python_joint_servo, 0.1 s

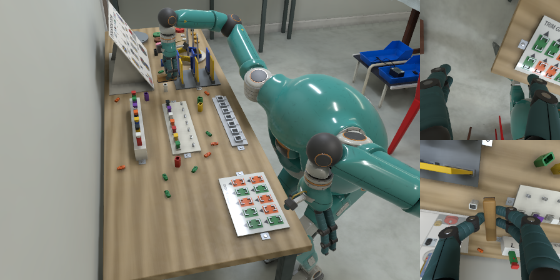R joints 112 134 -59 106 -66 103 101, 353 -527 901, 4 -2 -100, 8 100 -1, 14, tips 0 -15 145, 12 15 147, -12 15 146. L joints 135 110 -64 119 -60 112 -44, 388 362 915, -1 1 -100, 0 -100 -1, 126, tips 0 75 145, 12 -74 147, -12 -74 147. Torso joints 230. Base. Camera 883 767 1640, -38 -69 -61, -87 49 0
right.servo_j([1.953, 2.331, -1.036, 1.848, -1.145, 1.791, 1.765])
right.gripper.move(0.014)
right.move_thumb(0.000, -0.015, 0.145)
right.move_index(0.012, 0.015, 0.147)
right.move_middle(-0.012, 0.015, 0.146)
left.servo_j([2.357, 1.925, -1.121, 2.069, -1.055, 1.950, -0.773])
left.gripper.move(0.126)
left.move_thumb(0.000, 0.075, 0.145)
left.move_index(0.012, -0.074, 0.147)
left.move_middle(-0.012, -0.074, 0.147)
torso.move(0.230)
base.move(0.000, 0.000, 0.000)

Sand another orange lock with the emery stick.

right.servo_j([2.016, 2.312, -1.045, 1.922, -1.122, 1.827, 1.467])
right.gripper.move(0.000)
right.move_thumb(0.000, 0.009, 0.134)
right.move_index(0.012, -0.005, 0.139)
right.move_middle(-0.012, -0.004, 0.137)
left.servo_j([2.356, 1.924, -1.123, 2.070, -1.054, 1.947, -0.772])
